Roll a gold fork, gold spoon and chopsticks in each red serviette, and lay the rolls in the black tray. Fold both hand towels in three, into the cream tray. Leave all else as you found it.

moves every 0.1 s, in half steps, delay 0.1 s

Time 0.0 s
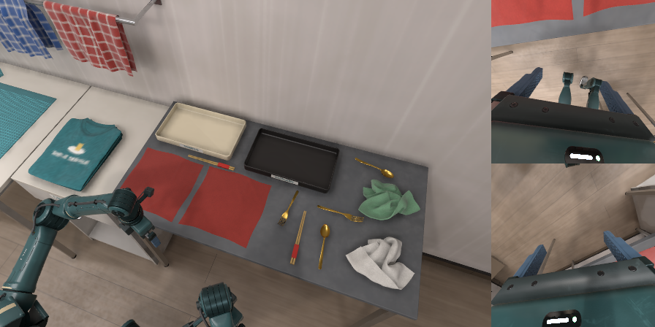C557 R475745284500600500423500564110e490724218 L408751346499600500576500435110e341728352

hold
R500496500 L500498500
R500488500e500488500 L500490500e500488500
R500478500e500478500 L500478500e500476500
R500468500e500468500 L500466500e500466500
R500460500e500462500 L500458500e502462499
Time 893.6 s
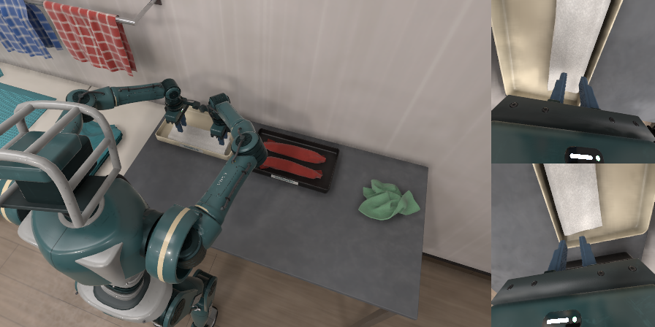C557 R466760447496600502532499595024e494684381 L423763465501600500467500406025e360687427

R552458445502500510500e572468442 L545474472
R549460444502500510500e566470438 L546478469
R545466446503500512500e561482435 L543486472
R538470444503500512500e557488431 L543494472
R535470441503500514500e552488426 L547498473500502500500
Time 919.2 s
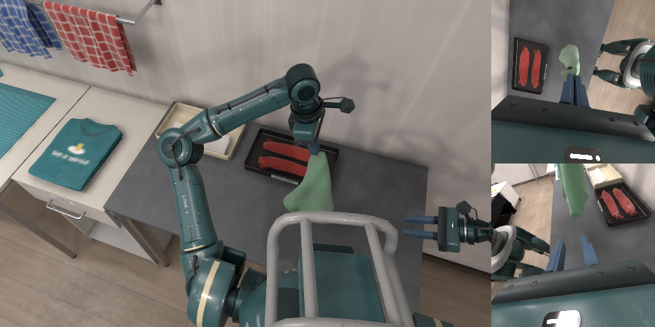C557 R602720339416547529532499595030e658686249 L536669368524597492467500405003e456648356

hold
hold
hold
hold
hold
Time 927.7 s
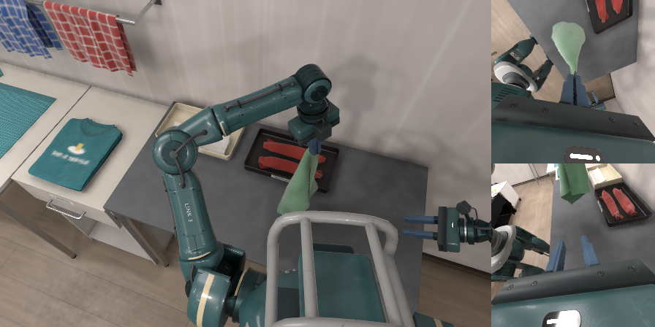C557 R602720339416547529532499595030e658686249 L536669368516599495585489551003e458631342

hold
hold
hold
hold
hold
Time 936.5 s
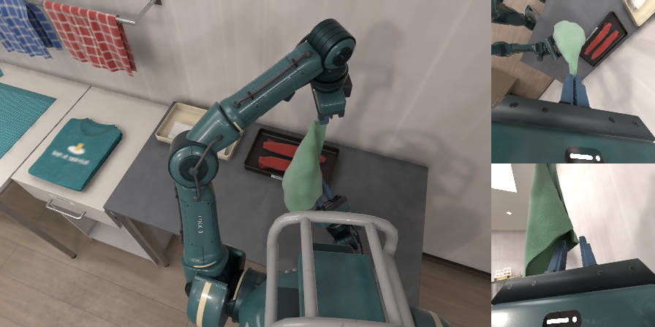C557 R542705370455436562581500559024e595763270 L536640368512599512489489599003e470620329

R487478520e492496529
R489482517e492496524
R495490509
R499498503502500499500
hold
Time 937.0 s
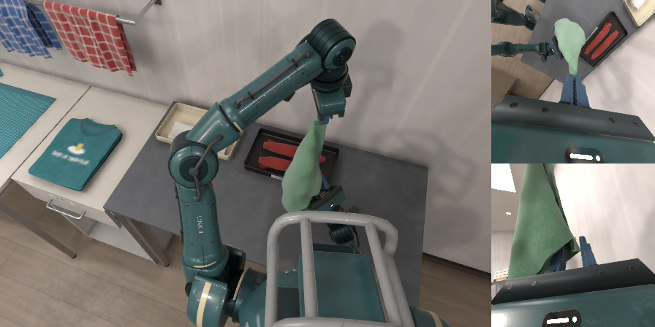C557 R538700375455436562581501559024e593762276 L536640368512599512489489599003e470620329

hold
hold
hold
R502498499
hold
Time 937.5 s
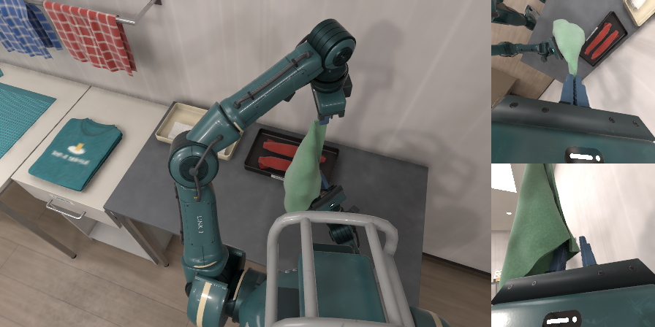C557 R538700375455436562581500559024e593761277 L536640368512599512489489599003e470620329

hold
hold
hold
hold
hold
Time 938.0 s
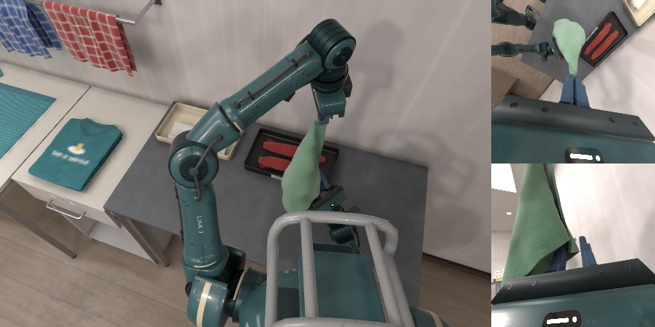C557 R539700375455436562581500559024e593761277 L536640368512599512489489599003e470620329

hold
hold
hold
hold
hold
hold
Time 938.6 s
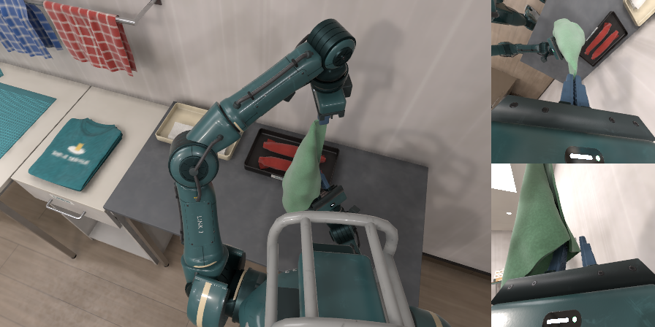C557 R539700375455436562581500559024e593761277 L536640368512599512489489599003e470620329

hold
hold
R500500500500500500492
hold
R500500500500500500492
hold
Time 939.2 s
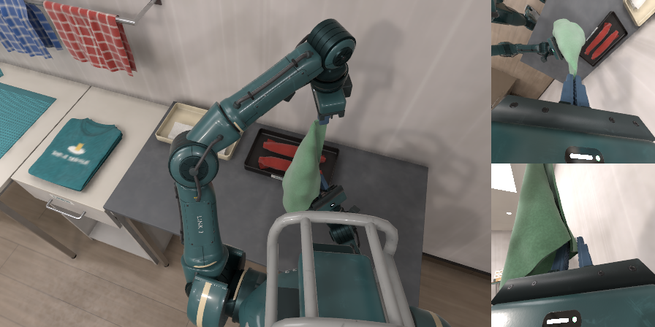C557 R539700375455436562581500559011e593761277 L536640368512599512489489599003e470620329

R500500500500500500496
hold
R500500500500500500497
hold
hold
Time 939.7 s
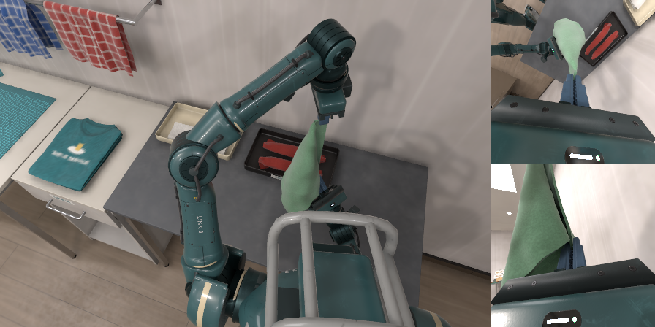C557 R539700375455436562581500559003e593761277 L536640368512599512489489599003e470620329

hold
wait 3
R514502497493498494500 L494508502499504498500
R528502495486498486500 L490518506497510497500
R538502494483496483500 L486524508495512493500
R543504494482494481500 L484528508493512494500
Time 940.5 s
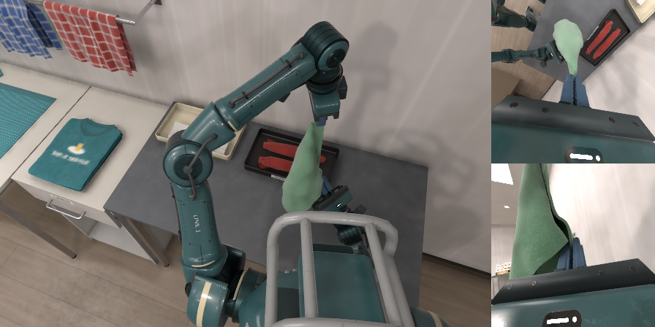C557 R543700374450443565580499560003e601760276 L534642369514599510494491599003e468621331

R542504492482492481500 L482530509493512494500
R544502491479492480500 L483532511493512492500
R541502490479492480500 L485530510494512491500e466516513
R538500492481492479500 L486530508495512493500e470514512
R533498491481492479500 L487530505496510495500e475514512
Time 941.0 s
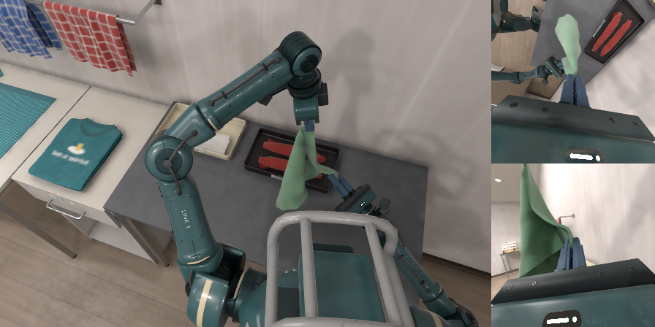C557 R554701372437466570575496566003e631744277 L530650371522598503505496600003e458625335

R531498490480492478500 L490530506494510496500
R530498488482494477500 L490530506494508496500
R529496486482494475500 L491528506496508495500
R525496488482494477500 L493524503496508495500
R522494489484496481500 L493522503496506495500
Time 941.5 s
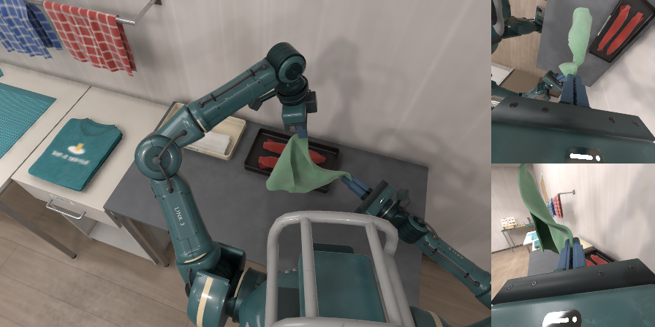C557 R562700368428495569569492572003e654705276 L527659372526596496514500599003e450631339

R518494491486496480500 L493522505496506495500
R516494492486494480500 L493520505497506497500
R516494492486494482500 L494518502497504497500
R516494492488496481500 L496518501499504496500
R514492492488496479500 L496520501499506496500
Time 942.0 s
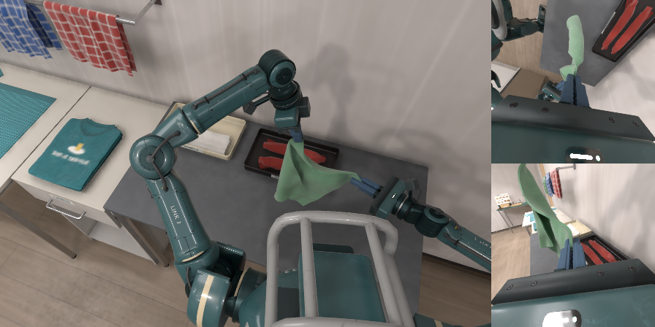C557 R567699366426516565564490576003e656676273 L525665373530595492518502598003e446635342

R516492492485494478500 L495522504497506497500
R515492490482494475500e464386490 L493524505497506497500
R517490489481494473500e451388491 L495528504499506498500
R517490489480492471500e443394492 L494528502499504498500
R513490490480492471500e445412496 L494528502499504498500
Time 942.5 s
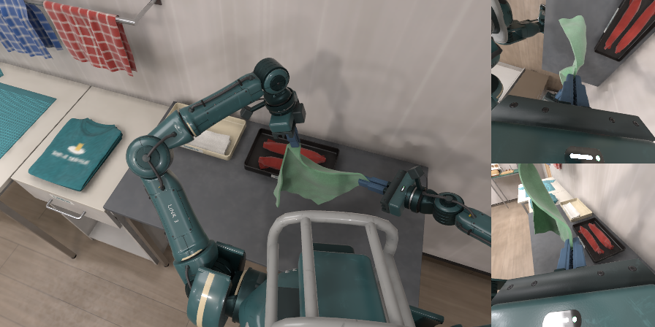C557 R571697363429540557558489581003e648652271 L524671374532594489523503597003e443638344

R510492494483492472500e453436501 L497528503501506497500
R510492494483492474500e458450503 L499530503502506499500
R510492492481492473500e460458507 L500530504502504499500
R507490491478490472500e458460512 L497530503502504499500
R505490491478490472500e457466517 L497530503500504500500
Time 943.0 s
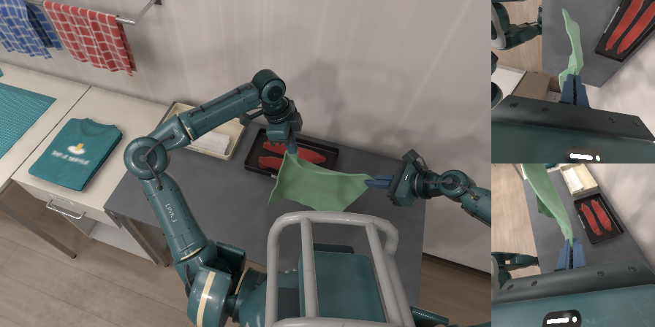C557 R574695361439567542549489587003e636635271 L523679375532594489527502596003e441641345

R505490491480492471500e462472519 L499532503500504500500
R506492493481492473500e468480521 L500530504502504499500
R506492493482490475500e470486527 L499528503502504499500
R504494494480490478500e476492527 L499526503502504499500
R502494495483492479500e481496529 L499524503
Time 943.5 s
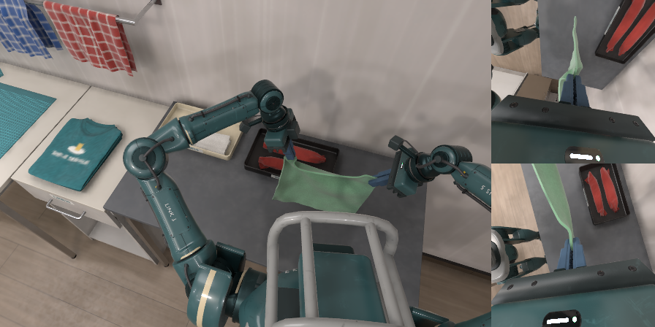C557 R575692359456587524539495592003e626628276 L523687376533594489530501595003e439644347

R502494495486492480500 L499522503501504502500
R504494494487492484500e487500522 L499518503
R503496497492494490500 L500512500502502499500
R502500499
hold
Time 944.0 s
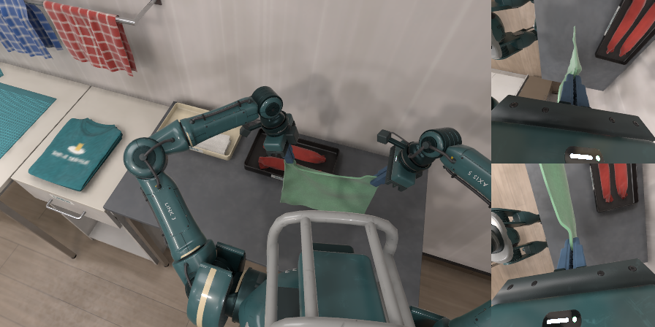C557 R576691358468594511533500594003e622627282 L523692376532594489533500595003e438646348

hold
hold
hold
hold
hold
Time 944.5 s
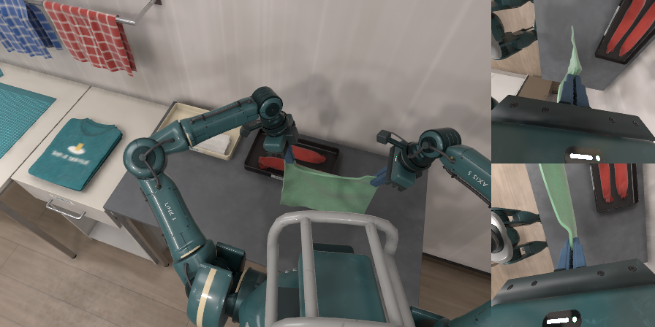C557 R576691358468594511533500595003e621627282 L523692376532594489533500595003e438646348

hold
hold
hold
hold
hold
